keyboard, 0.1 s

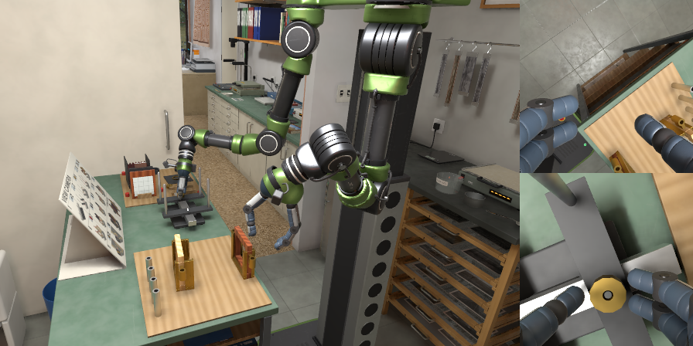R -298 655 1357, -16 99 -1, -11 -1 99, 35, tips 0 -27 146, 12 26 147, -12 25 146. L 31 421 676, -24 97 -10, -93 -20 31, 46, tips 0 32 145, 12 -31 147, -12 -31 147. Base. Camera 1605, 2 38 93, 100 -4 0

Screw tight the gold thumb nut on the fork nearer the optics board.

R> w1 q4
